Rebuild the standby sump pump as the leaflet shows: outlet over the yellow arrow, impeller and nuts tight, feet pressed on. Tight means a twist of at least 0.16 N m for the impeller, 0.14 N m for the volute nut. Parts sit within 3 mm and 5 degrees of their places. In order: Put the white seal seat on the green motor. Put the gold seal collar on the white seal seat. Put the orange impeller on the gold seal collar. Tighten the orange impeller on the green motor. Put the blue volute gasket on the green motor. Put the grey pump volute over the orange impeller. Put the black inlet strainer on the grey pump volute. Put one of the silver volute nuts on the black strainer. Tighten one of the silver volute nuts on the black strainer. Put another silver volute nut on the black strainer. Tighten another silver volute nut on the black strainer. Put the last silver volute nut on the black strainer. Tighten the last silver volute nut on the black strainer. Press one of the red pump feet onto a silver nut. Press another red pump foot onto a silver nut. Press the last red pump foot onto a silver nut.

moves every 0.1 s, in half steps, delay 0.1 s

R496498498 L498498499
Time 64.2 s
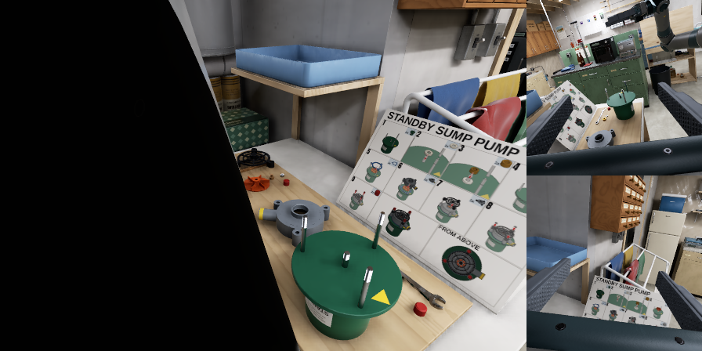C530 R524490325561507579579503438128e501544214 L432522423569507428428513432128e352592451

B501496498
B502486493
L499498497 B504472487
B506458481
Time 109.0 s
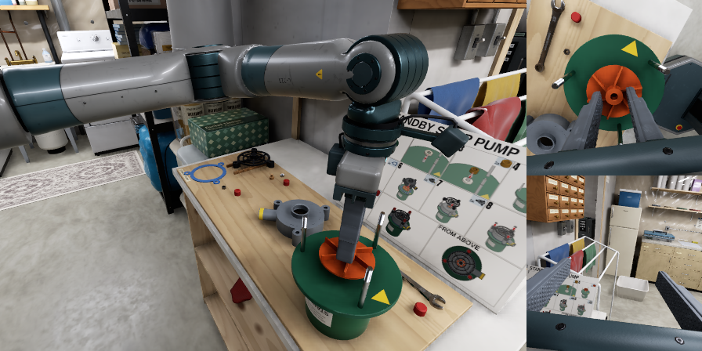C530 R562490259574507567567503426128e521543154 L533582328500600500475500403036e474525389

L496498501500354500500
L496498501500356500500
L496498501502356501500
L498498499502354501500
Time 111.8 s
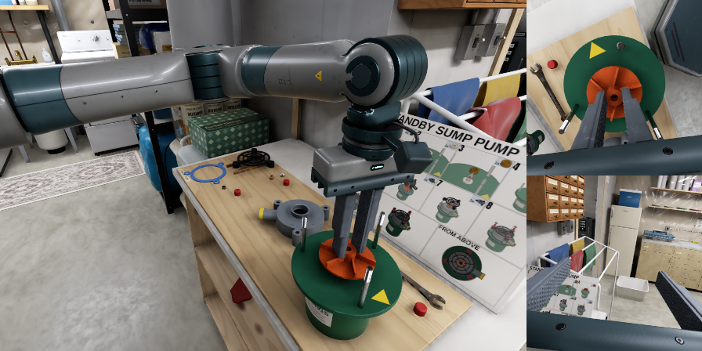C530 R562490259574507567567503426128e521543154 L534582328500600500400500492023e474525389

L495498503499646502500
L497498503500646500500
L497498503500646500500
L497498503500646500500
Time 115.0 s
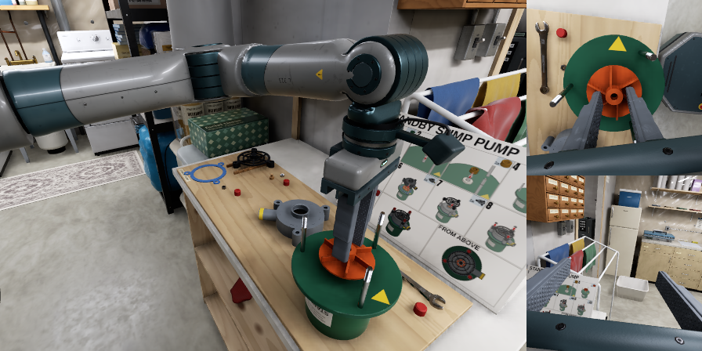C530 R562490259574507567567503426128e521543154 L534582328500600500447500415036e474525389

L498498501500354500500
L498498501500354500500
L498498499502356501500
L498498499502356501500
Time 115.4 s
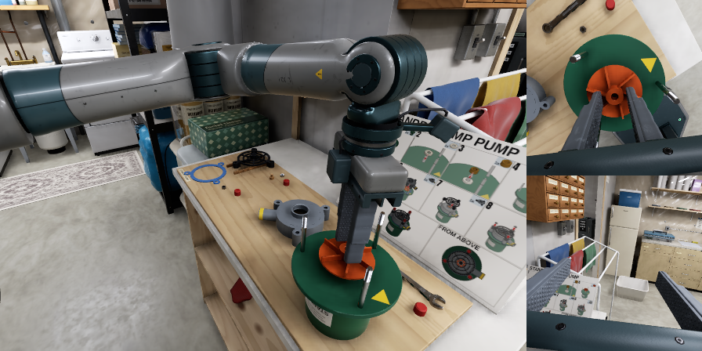C530 R562490259574507567567503426128e521543154 L533582329499600500527500404036e474524389

L498498499502354501500e504504495
L498498501501354498500
L498498501501354498500
L496500501501362498500
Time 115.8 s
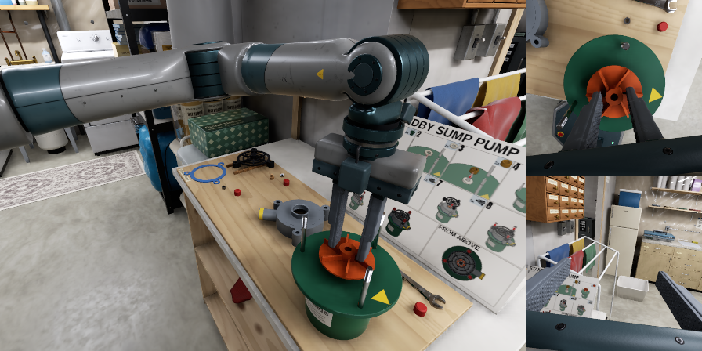C530 R562490259574507567567503426128e521543154 L534582328500600500589500455036e474524389

L496500501500400500500
L496500501500444500464
hold
L496498501500500500500
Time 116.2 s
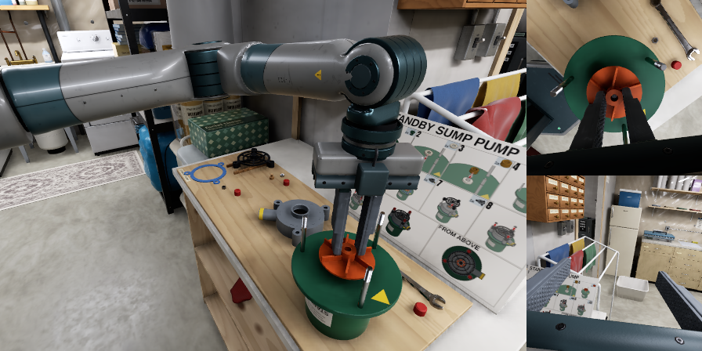C530 R562490259574507567567503426128e521543154 L534583328500600500600500497024e474524389

L496498501500528500500
L496498501500560500500
L496498501500596500500
L496498501500622500500
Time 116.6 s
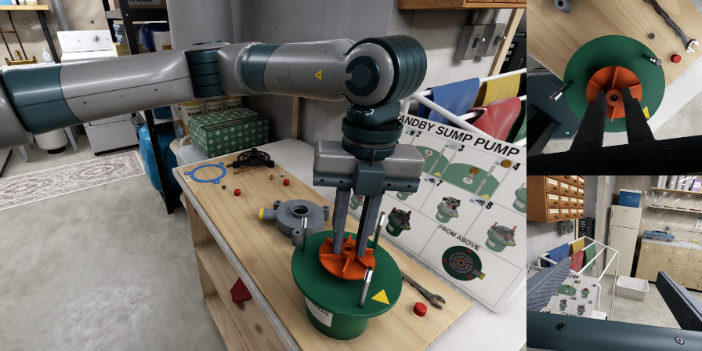C530 R562490259574507567567503426128e521543154 L534583328500600500596500472024e474524389

L496498501500638500500
L496498501500646500500
L496498501500648500500
L496498501500648500500
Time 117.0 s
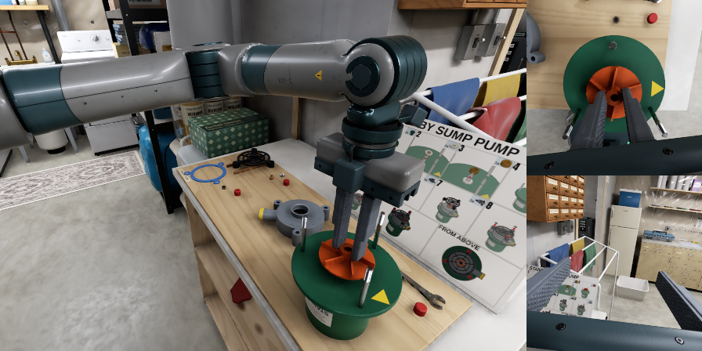C530 R562490259574507567567503426128e521543154 L534583328500600500547500412024e474525389

L496498501500646500500
L496498501500646500500
L496498501500646500500
L495498503500648500500
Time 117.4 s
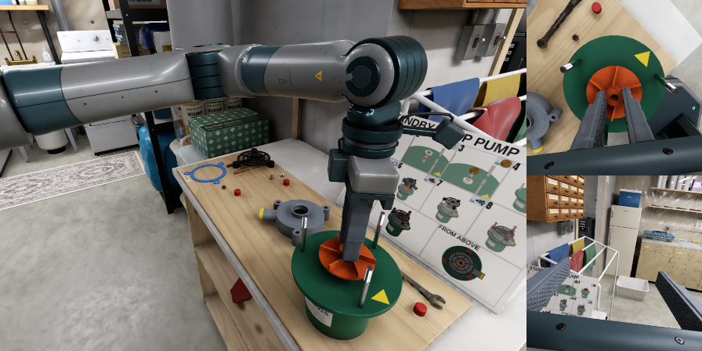C530 R562490259574507567567503426128e521543154 L534583328500600500467500406024e474525389

L495498503500648500500
L495498503500648500500
L495498503500648500500
L495498503500648500500
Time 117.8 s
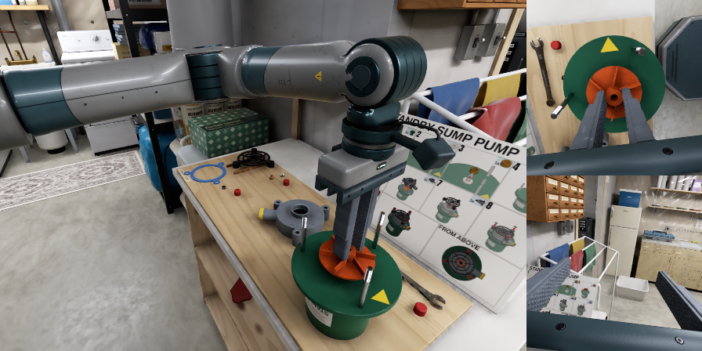C530 R562490259574507567567503426128e521543154 L534583328500600500408500461024e474526389

L495498503502646501500
L495498503502646501500
L497498503500646500500
L497498503500648500500
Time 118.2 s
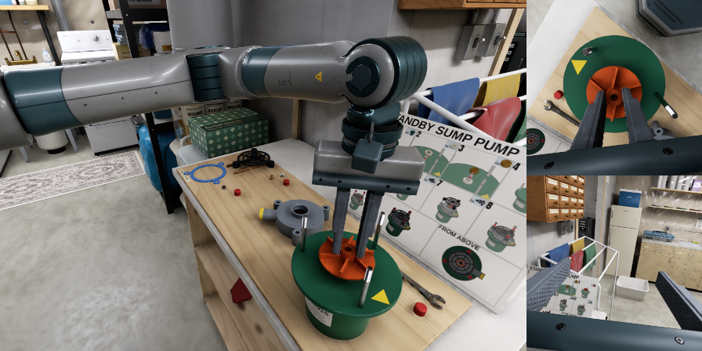C530 R562490259574507567567503426128e521543154 L533583328500600500409500542024e474526389

L497498503500646500500
L497498503500646500500
L497498503500646500500
L498498501500646500500
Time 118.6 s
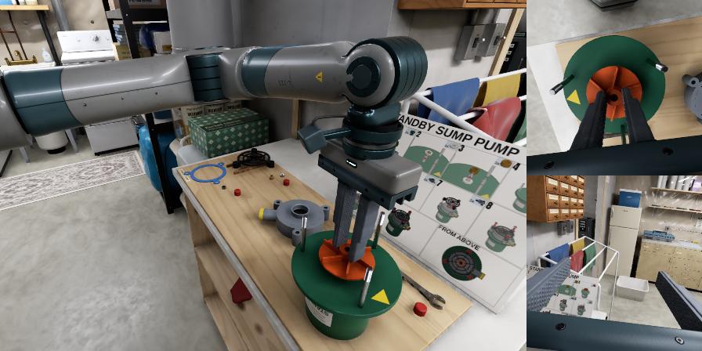C530 R562490259574507567567503426128e521543154 L533583328499600500470500595024e474526389

L498498501500646500500
L498498501500638500500
L498498501500600500500
hold
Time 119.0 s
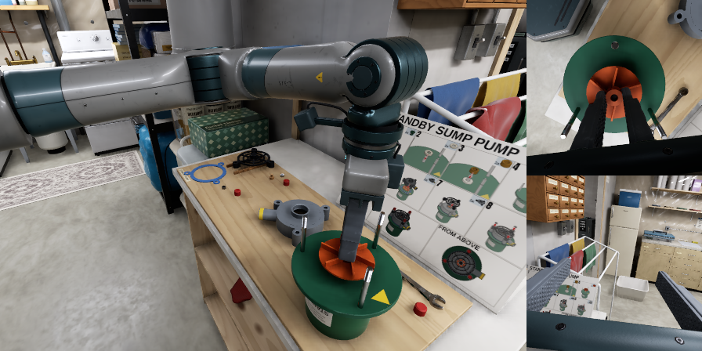C530 R562490259574507567567503426128e521543154 L533583328499600500545500589024e475526389

hold
hold
hold
hold
L498498501500472500512
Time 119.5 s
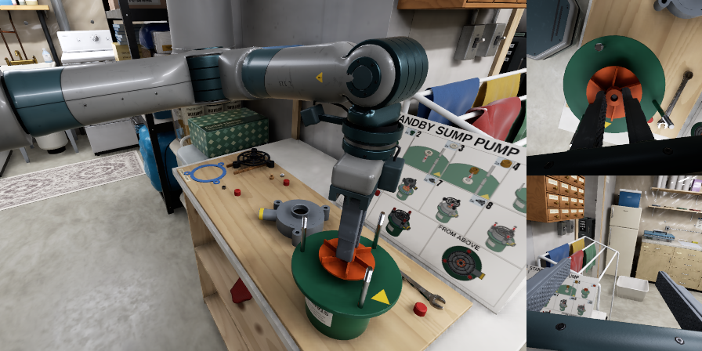C530 R562490259574507567567503426128e521543154 L533583328500600500552500585024e475526389

L498496501500442500500
L498496501500404500500
L496496499500378500500
L496498499501362498500
